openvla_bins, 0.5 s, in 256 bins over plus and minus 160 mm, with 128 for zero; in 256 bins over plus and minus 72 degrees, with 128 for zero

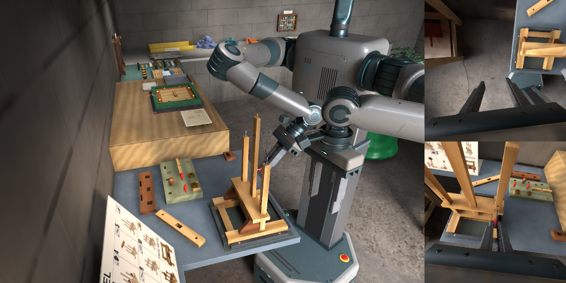R 188 102 1038, -57 77 28, -24 -48 84, 10. L 285 148 722, 7 86 51, -44 -44 78, 60. Base. Camera 759, -3 -86 -50

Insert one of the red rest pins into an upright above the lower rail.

125 128 127 128 128 128 0 128 128 128 128 128 128 119 128 128 128
